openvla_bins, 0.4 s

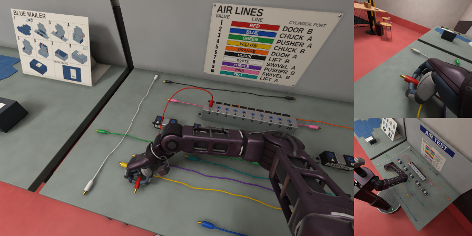R -120 203 515, -7 90 43, -99 -13 11, 3, tips 15 27 90, 15 48 92, 6 38 53, -8 36 47, -18 35 43. Base. Head 0 50. Camera 534, 0 -64 -77

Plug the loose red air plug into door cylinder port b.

150 73 92 176 131 122 0 128 125 130 127 131 130 128 128 128 128 128 128 128 128 128 128 128 128 128 128
